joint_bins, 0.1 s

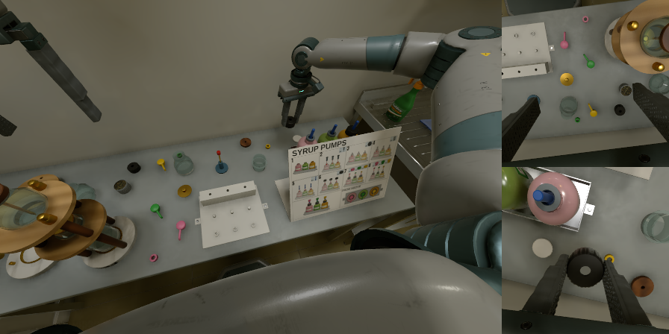R joints 97 48 -107 93 -86 77 -142, 647 -330 987, 0 1 -100, -9 100 1, 47. L joints 130 51 -99 118 -57 98 -113, 455 258 1280, 0 0 -100, 0 100 0, 128. Torso joints 775. Base. Head -15 55. Camera 125 -19 1489, 55 -15 -82, -26 -97 0

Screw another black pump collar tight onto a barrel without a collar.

132 136 127 129 129 131 117 81 128 128 128 128 128 128 128 255 128 128 128 128 128 128
